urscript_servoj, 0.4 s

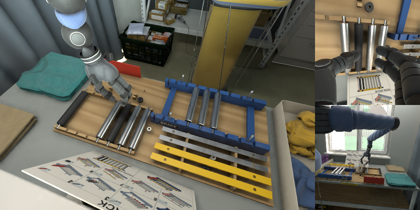R joints 103 59 -124 93 -58 16 39, 766 -469 161, 2 24 -97, 7 97 24, 32, tips 0 -28 176, 15 27 178, -15 27 178. Torso joints 822. Base. Camera 1105 -225 653, -57 -14 -81, -24 97 0
servoj([1.7974, 1.0247, -2.1634, 1.6256, -1.0118, 0.2805, 0.6858])
rq_move(201)
set_thumb([0.000, -0.028, 0.176])
set_index([0.015, 0.027, 0.178])
set_middle([-0.015, 0.027, 0.178])
set_torso([0.822])
set_base([0.000, 0.000, 0.0000])

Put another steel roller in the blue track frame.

servoj([1.7179, 1.0568, -2.1272, 1.4214, -0.9934, 0.4174, 0.4947])
set_index([0.015, 0.026, 0.178])
set_middle([-0.015, 0.026, 0.178])
